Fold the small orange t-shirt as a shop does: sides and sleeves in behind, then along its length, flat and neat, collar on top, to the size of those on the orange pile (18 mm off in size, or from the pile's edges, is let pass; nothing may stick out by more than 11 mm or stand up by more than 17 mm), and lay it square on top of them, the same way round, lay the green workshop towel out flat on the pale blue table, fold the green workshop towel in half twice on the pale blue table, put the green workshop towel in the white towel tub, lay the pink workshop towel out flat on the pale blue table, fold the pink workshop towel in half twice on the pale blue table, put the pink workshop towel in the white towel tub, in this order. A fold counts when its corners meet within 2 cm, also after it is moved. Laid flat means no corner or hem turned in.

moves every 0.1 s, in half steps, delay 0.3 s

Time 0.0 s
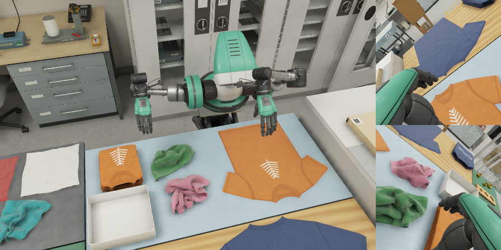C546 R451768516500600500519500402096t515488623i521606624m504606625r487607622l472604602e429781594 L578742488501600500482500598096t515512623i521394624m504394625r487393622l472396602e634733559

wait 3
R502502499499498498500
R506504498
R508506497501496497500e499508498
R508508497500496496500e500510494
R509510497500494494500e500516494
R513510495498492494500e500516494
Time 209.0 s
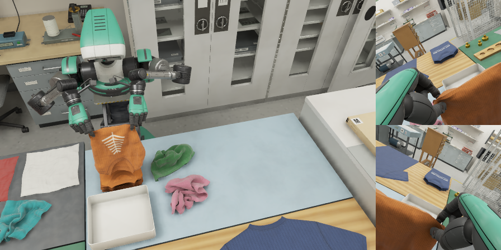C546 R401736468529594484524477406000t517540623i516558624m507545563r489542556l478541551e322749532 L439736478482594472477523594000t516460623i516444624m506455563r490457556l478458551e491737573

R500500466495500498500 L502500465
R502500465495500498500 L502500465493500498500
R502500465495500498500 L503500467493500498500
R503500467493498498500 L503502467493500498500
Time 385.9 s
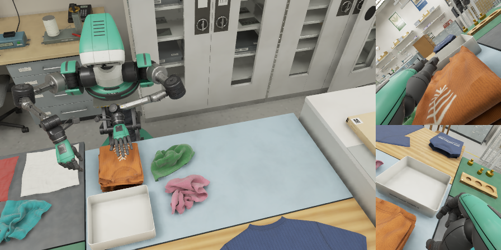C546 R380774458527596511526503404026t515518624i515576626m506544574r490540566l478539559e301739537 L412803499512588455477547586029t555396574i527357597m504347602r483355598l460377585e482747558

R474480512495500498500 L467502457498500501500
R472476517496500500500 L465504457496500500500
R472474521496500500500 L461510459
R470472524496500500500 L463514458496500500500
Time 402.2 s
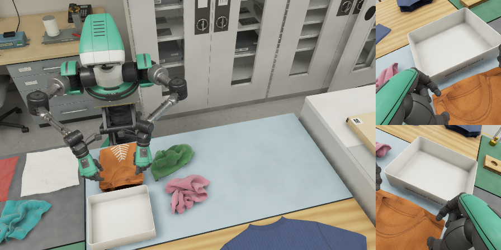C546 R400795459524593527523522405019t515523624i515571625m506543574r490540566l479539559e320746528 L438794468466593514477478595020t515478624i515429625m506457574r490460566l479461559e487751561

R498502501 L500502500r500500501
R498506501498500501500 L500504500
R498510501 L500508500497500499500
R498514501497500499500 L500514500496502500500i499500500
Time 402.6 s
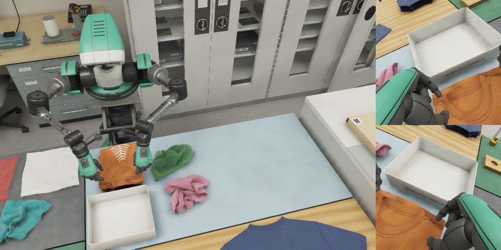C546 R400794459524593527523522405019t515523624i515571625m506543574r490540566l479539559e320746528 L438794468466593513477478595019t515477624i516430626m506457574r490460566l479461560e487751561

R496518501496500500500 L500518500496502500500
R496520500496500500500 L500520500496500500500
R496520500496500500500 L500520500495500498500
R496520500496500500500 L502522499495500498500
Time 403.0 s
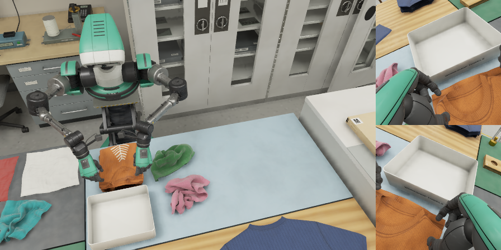C546 R400797459525593526523520405019t515523624i515571625m506543574r490540566l479539559e319747528 L438796467466593512477480595020t515478624i515429626m506457574r490460566l479461560e488753562

R496520501496500500500 L500520500
R496518501 L500518500496500500500
R498516501497500499500 L500514500
R497510499 L502512499497500499500
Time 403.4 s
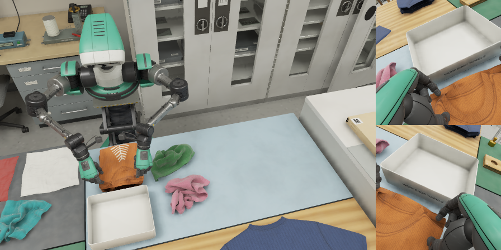C546 R399801459525594523523517404019t515523624i515571625m506543574r490540566l479539559e317748528 L438801467468594509477483596020t515478624i515429626m506457574r490460566l479461560e489754562

R497506499498500501500
hold
hold
hold
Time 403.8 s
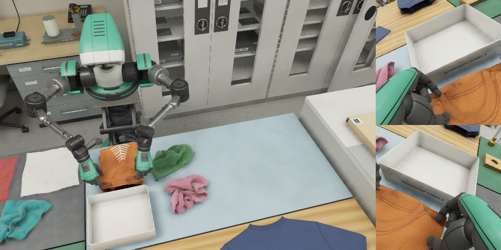C546 R399804459525594522523516404019t515523624i515571625m506543574r490540566l479539559e316749528 L438804467468594507477485596020t515478624i515429626m506457574r490460566l479461560e490755563

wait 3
L500498500
hold
hold
Rt500501500 Lt500498500i500502500
R501498502t500505499i500496499 Lt500495499i501506499
Rt501513497i501488497m500500497r500500498l500500498 L499498503t500489498i501512498m500500497r500500497l500500498
Rt502520495i503481495r500500497 Lt500499500i499500500m500500499r500500499l501500500
Rt501517496i502484496m500500497r500500497l501500497 Li499496501m500500501r500500501
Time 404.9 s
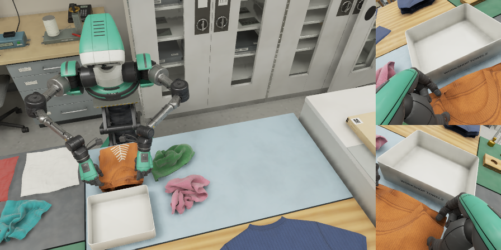C546 R398804459525595521523516404019t515523624i515571625m506543574r490540566l479539559e316749528 L438803467468594507477485596019t515477624i515430626m506457574r490460566l479461560e490755563

Rt500506499i500495499m500500497r500500497 Ll500500501
Rt500499501i499502502m500500497r500500497l501500498 Li500498500
Rt500498501i499503502m500500497r500500497l500500498
Rt499497502i499503502m500500497r500500497l500500498
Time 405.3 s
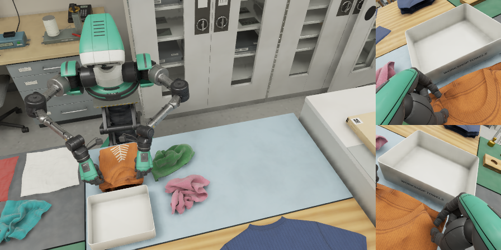C546 R398804459525595521523516404000t516540621i517555622m506543571r490540563l479539556e316749528 L438803467468594507477485596014t515474624i515432626m506457574r490460566l479461559e490755563

Rr499501498l500501499
Rt499498501m500501499r499502500l500501500
Rm500501501r500501501l500501501
Ri500501500m500500502 Lt500498500i500501500
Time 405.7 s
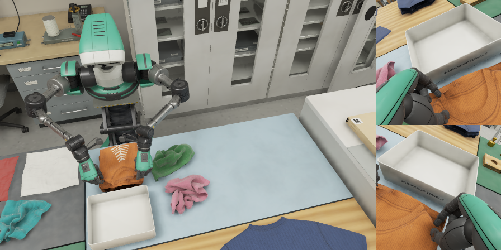C546 R398804459525595521523516404000t515536623i516558624m506543566r490540559l479540554e316749528 L438803467468594507477485596016t515475624i515431625m506457575r490460566l478461560e490755563

Rt500497501i500503501m500500502r500500502l500500502 Lt500492498i501508498m500500499r500500499l501500499
R499498503t500493501i499506501m500501504r500500504l500499504 L499498503t500498500i500502500r500500499l501500500
Rt500492501i499507501m500501504 Lt501493499i501507499m500500498l500500499
Rr500500503l501499503 Lt501489497i501511497m500500497r500500497l500500497
Rm500500502l500500502 Lt501489497m500500497
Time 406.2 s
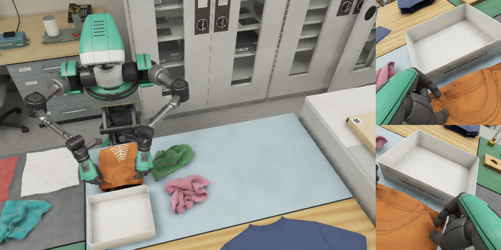C546 R398804459525595521523516404005t515533624i516562625m507544569r490541562l479540556e316749528 L438803467468594507477485596009t515470623i516436625m506457574r490460566l479461559e490755563

Rr500500502l500500501 Lt500496499i500503499m500500497r500500497
Rm500500501r500499501 Lt499502501i499497501m500500497r500500497l501499498
Rt500502500i500498500m500499501 Lt499503501
Rm500499502 Lt499504502i499496502m500500501r500500501l501500500
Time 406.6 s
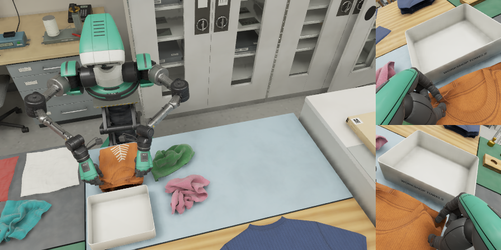C546 R398804459525595521523516404013t515528625i515567626m507545572r490541565l479539559e316749528 L438803467468594507477485596000t516462622i517445622m506457570r490460562l479461557e490755563

R501498502t501506499i501494499m500499501 L501498502t500506502i499494502m500501503r500499503l500500502
Rt500501500i500499500 Lt500506502i499494502m500501504r500500504
Rt500501500i500499500 Lt500502501i500498501m500500504r500499503l500501504
Rt500507498i501493498m500500499r500500499l500500499 Lr500500502l500501503
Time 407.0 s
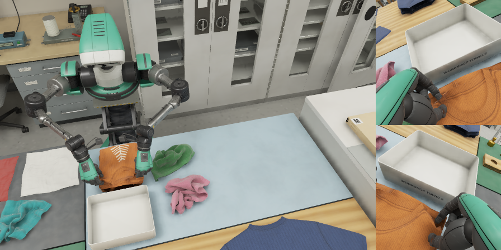C546 R398804459525595521523516404008t515530624i515564625m507543574r490540566l479539559e316749528 L438803467468594507477485596003t515466624i516440625m507457570r490460562l479460556e490755563

R499498503t501514496i502485496m500500497r500500497l501500497 L499498503
Rt501514495i502486495
Rt501514495i502487495m500500497r500500497l501501497 Lt500497499i500503499
Rt501514495i502488495m500500497r500500497 Lt501489497i501510497m500500499r500500499l500500499
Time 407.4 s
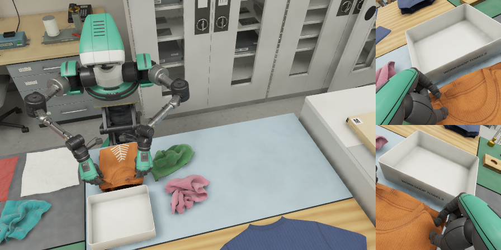C546 R398804459525595521523516404000t516538623i517555623m507543573r490540564l479539558e316749528 L438803467468594507477485596006t515468625i516437626m507457574r490460566l479461560e490755563

Rm500500497r500500497l500500498 Lt502482494i503517494m500500497r500500497l501500497
Rt501512496i502489496m500500497r500500497l500500498 Lt502481493i503517493
Rt501514495i502486495m500500497l500500498 Lm500500497r500500497l501499497
R499498503t502515494i503485494m500500497r500501497l500501498 L499498503i502514494m500500497r500500497l501500497
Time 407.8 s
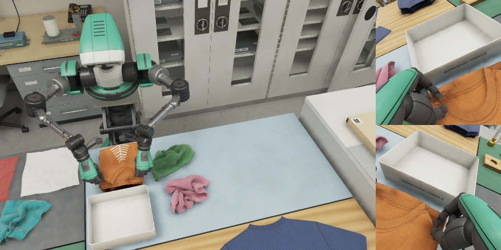C546 R398804459525595521523516404000t516540622i517554623m507544569r491540561l479540555e316749528 L438803468468594507477485596000t516461623i517445623m507457573r490460564l479461558e490755563

Rt502516494m500500497l500501498 Lm500500497l500500498
Ri503485493 Lm500500497r500500497l500500498
Rm500501498r499501499l500501499 Li503515494m500500497l500500498
Rt500517493i500484493 Lt502485494m500500497r500499497l500499498
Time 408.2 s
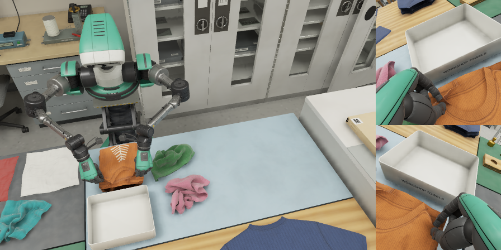C546 R398804460525595521523516404000t517540623i518553624m507544565r491541557l479541552e315749529 L438803468468594507477485596000t516460622i516445623m507457569r491460561l479461555e490755563

Rr499502499 Lt501484494m500500497l500499498
Lr499499498
Li501515493m500499498r499499499l500499499
Li501516493
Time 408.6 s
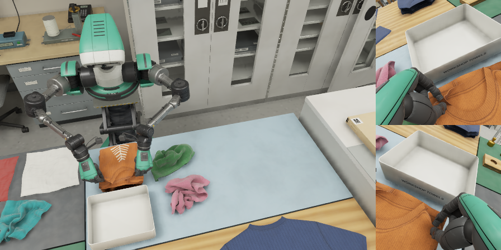C546 R398804460525595521523516404000t515540623i517553624m507545563r490542556l478542551e315749529 L438803468468594507477485596000t517460623i518446624m507457565r491459557l479460552e490755563

Lm500499499r500498499l500499499
Rt503517493i503483492 Lt502483493
hold
hold
hold
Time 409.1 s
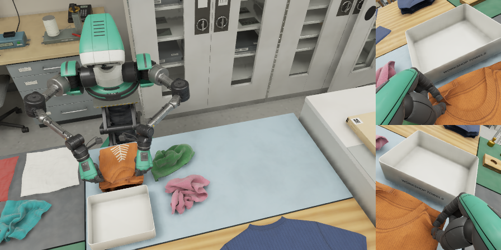C546 R398804460525595521523516404000t515541623i517553624m507545563r490543556l478542551e315749529 L438803468468594507477485596000t516460623i516445624m507455563r490457556l478459551e490755563

Rt501517493
R500498500 L501498502
R500494500 L501494502
R500490500502500499500 L500490500503500501500
R500488500 L500488500
R500486500503500501500 L499486498503500501500
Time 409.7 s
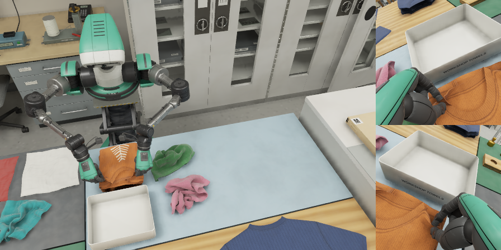C546 R398804459525595521523516404000t516541623i520553624m507545563r490543556l478542551e315749529 L438803468468594507477485596000t516460623i516445624m507455563r490457556l478458551e490755563

R502486499504500500500 L501486497503500501500
R501484497504500500500 L501486497504500500500
R500488496504500500500 L501488497504500500500
R500490496 L500488494
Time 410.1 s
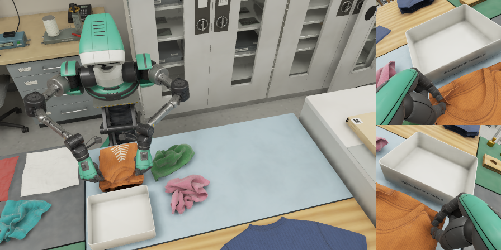C546 R398801459524594523523517404000t516541623i520553624m507545563r490543556l478542551e316748528 L438800468467594509477483596000t516460623i516445624m507455563r490457556l478458551e489754562

R502494495 L500492494503500501500
R502494493503500501500 L502494493
R502494489 L503496490503498501500
R501496487 L504496488
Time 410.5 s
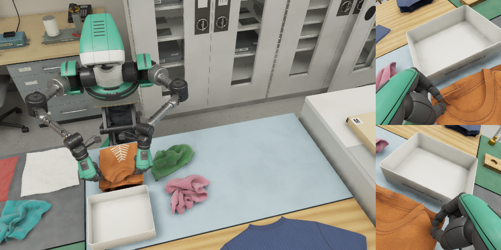C546 R398799459524594525523520405000t516541623i520553624m507545563r490543556l478542551e318748528 L438798467467594511477481595000t516460623i516445624m507455563r490457556l478458551e488754561

R502498489502500499500 L501496487502500499500
R502498489 L502498489
R501496491 L501498491
R500498494 L502500495
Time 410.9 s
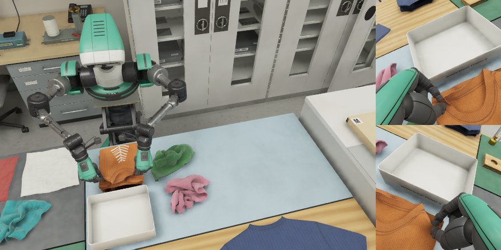C546 R399798456524593526523521405000t516541623i520553624m507545563r490543556l478542551e321749527 L438798465466593512477479595000t516460623i516445624m507455563r490457556l478458551e486754560

L501498497
hold
hold
R500502500 L500500500
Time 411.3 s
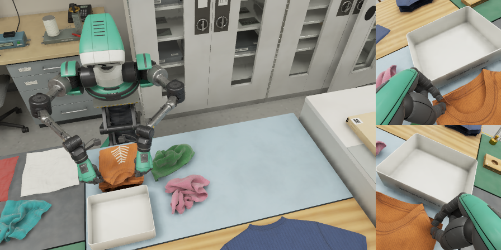C546 R399798455524593527523522405000t516541623i520553624m507545563r490543556l478542551e323749527 L439797463467593513477479595000t516460623i516445624m507455563r490457556l478458551e484754559

R500504500 L499502498
R500506500 L501506497
R501508497 L500510496501500502500
R501512497 L500512496
R501514497 L500512496
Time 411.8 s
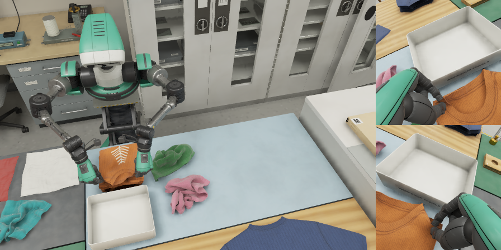C546 R399799455524593527523522405000t516541623i520553624m507545563r490543556l478542551e323749527 L439798463467593513477479595000t516460623i516445624m507455563r490457556l478458551e484754558

R499512498 L500510496
R499510498 L500510496
R500506500 L499508496
R500506500
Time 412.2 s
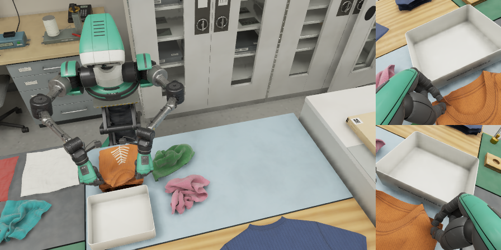C546 R399801454524593527523522405000t516541623i520553624m507545563r490543556l478542551e323751527 L439800462466593513477478595000t516460623i516445624m507455563r490457556l478458551e483756558

L499502498
hold
L500500500502500499500
hold
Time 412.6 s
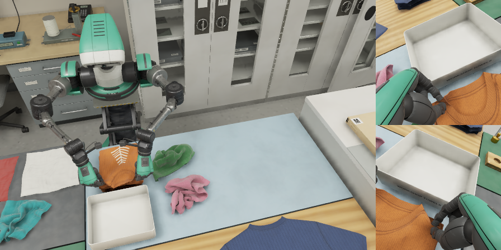C546 R399803454524593527523522405000t516541623i520553624m507545563r490543556l478542551e323751526 L439802461466593513477478595000t516460623i516445624m507455563r490457556l478458551e483756557

hold
hold
hold
R502498499i499484493 L500498500498500501500
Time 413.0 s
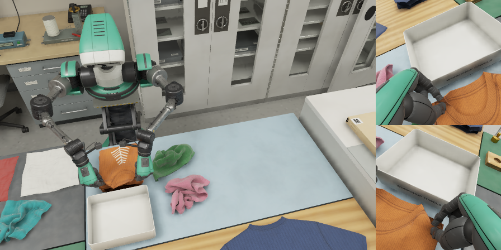C546 R399803454524593527523522405000t516541623i520553624m507545563r490543556l478542551e323751526 L439802461466593514477477595000t516460623i516445624m507455563r490457556l478458551e482756557

Rt501512496i499488495m500500502r500499502l501499501 L502496499t501488496i502511496m500500502r500501502l500501501
R502498499498500501500t500501500i498499499m500499507r500499503l501499502 L502496499497500499500t500500499i500501500m500500504r500501504l501501503
R499498498t500492501i498508501m499499506r500498508l501498507 L501496497t499508501i499493501m500502508r500503507l501502507
R499496498t501493501i498506501m499499508r500499505 L499498498497500499500i499493501m499501509r500502507l500501505
R499496498t501489501i498511501m500500502 L501498497t500510501i499490501r500501505
R501496497498498501500t500496500i499504500m500500502r500500502l500500502 L502498499t500505501i499496501l500500502
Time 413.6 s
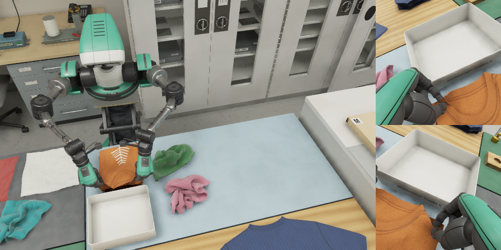C546 R400803454524593526523521405000t514540623i517554625m507544568r490541559l479541553e324751526 L439801461466593513477479595000t516461623i516445624m507456566r490458559l478460553e483756557

Rt500495500i500506500m500500502 L502496499t500505500i499496500m500500501r500500502
Rt500497500i500503500m500500502r500500502 L500496500498500501500
Rr500500502 Lt500502500i500498500l501500501
hold
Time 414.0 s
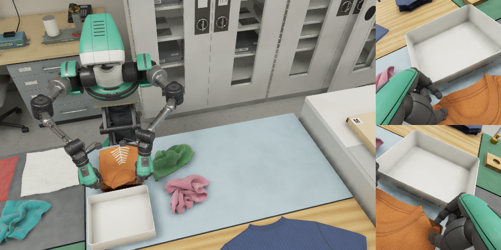C546 R399802453523594526524520405008t515530624i515563625m506543572r490541564l479540559e324751526 L439801460466593512477480595010t515471624i515436626m506456574r490460565l478461558e482756557

hold
R499492496495502498500t500498500i500502500 L503494497497500497500t500501500i500498500
R497484491492502496500t500497500i500503500 L505486492492500496500t500502500i500497500
R493474488487500494500t500497500e484486504 L507476491488500496500t500503500
